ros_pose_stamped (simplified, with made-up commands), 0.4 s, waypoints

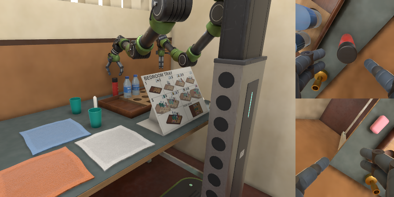R 704 -412 195, 0 0 -100, -69 73 0, 51, tips 0 -35 145, 12 34 147, -12 34 147. L 771 24 181, -2 -1 -100, 83 56 -2, 65, tips 0 42 145, 12 -40 147, -12 -41 146. Base. Camera -427 836 448, 69 -66 -31, -69 -72 0
right_pose: {position: {x: 0.7042, y: -0.4116, z: 0.1950}, orientation: {x: 0.370, y: -0.929, z: -0.001, w: 0.002}}
right_gripper: {position: 0.0512}
right_thumb: {thumb_x: 0.0000, thumb_y: -0.0347, thumb_z: 0.1451}
right_index: {index_x: 0.0115, index_y: 0.0335, index_z: 0.1466}
right_middle: {middle_x: -0.0115, middle_y: 0.0336, middle_z: 0.1466}
left_pose: {position: {x: 0.7708, y: 0.0239, z: 0.1808}, orientation: {x: -0.470, y: -0.883, z: 0.010, w: 0.004}}
left_gripper: {position: 0.0654}
left_thumb: {thumb_x: 0.0000, thumb_y: 0.0419, thumb_z: 0.1454}
left_index: {index_x: 0.0115, index_y: -0.0405, index_z: 0.1465}
left_middle: {middle_x: -0.0115, middle_y: -0.0407, middle_z: 0.1463}
base: {forward: 0.0000, left: 0.0000, turn_left: 0.000}

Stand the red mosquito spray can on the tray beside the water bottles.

right_pose: {position: {x: 0.7044, y: -0.4117, z: 0.1838}, orientation: {x: 0.370, y: -0.929, z: -0.001, w: 0.002}}
right_gripper: {position: 0.0514}
right_thumb: {thumb_x: 0.0000, thumb_y: -0.0346, thumb_z: 0.1452}
right_index: {index_x: 0.0115, index_y: 0.0336, index_z: 0.1465}
right_middle: {middle_x: -0.0115, middle_y: 0.0332, middle_z: 0.1465}
left_pose: {position: {x: 0.7714, y: 0.0235, z: 0.1698}, orientation: {x: -0.470, y: -0.883, z: 0.010, w: 0.003}}
left_gripper: {position: 0.0659}
left_thumb: {thumb_x: 0.0000, thumb_y: 0.0422, thumb_z: 0.1454}
left_index: {index_x: 0.0115, index_y: -0.0408, index_z: 0.1465}
left_middle: {middle_x: -0.0115, middle_y: -0.0411, middle_z: 0.1463}
base: {forward: 0.0001, left: 0.0001, turn_left: 0.000}
